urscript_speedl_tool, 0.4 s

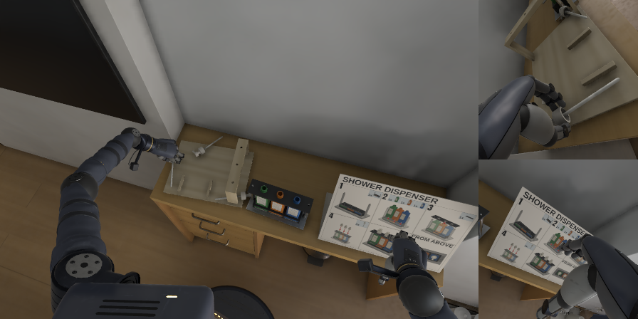R 335 852 145, 0 100 0, 42 0 91, 96, tips 15 -12 123, 21 106 124, 4 106 125, -13 107 122, -28 104 102. L -338 1132 594, 0 99 15, -100 0 6, 25, tips 15 -25 124, 24 -65 125, 6 -65 125, -10 -40 61, -21 -39 56. Base. Camera 1995, -5 89 46, 100 6 0

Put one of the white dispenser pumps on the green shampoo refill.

speedl(in_tool([0.000, 0.000, 0.000, 0.00, 0.00, 0.00]), a=5) # right
rq_move(0) # right
set_thumb([0.000, 0.000, 0.000]) # right
set_index([0.000, 0.000, 0.000]) # right
set_middle([0.000, 0.000, 0.000]) # right
set_ring([0.000, 0.000, 0.000]) # right
set_little([0.000, 0.000, 0.000]) # right
speedl(in_tool([-0.027, -0.021, -0.232, 0.03, -0.23, 0.10]), a=5) # left
rq_move(227) # left
set_thumb([0.000, 0.000, 0.000]) # left
set_index([0.000, 0.000, 0.000]) # left
set_middle([0.000, 0.000, 0.000]) # left
set_ring([0.000, -0.002, -0.009]) # left
set_little([-0.002, -0.003, -0.009]) # left
set_base([0.000, 0.000, 0.000])
